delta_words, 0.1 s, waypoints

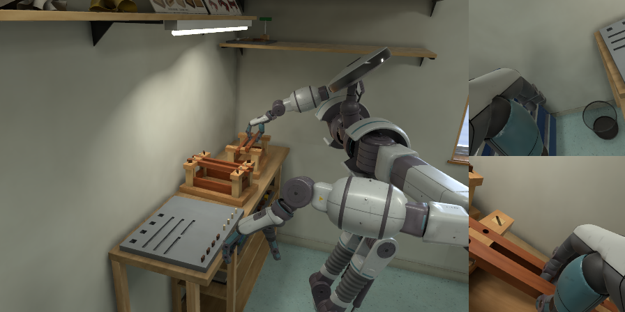R 143 726 2143, -11 99 3, -95 -11 29, 16, tips 21 39 153, 30 76 154, 6 76 154. L 69 654 863, 0 100 0, 100 0 2, 119, tips 22 14 152, 30 -130 154, 6 -130 154. Base. Camera 920, 1 37 93, 100 -2 0

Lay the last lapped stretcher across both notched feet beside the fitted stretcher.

R left 3 down 3 tipnear 1 tipright 4 close 15t502522493i500486495m500492497 L right 0 B500500500
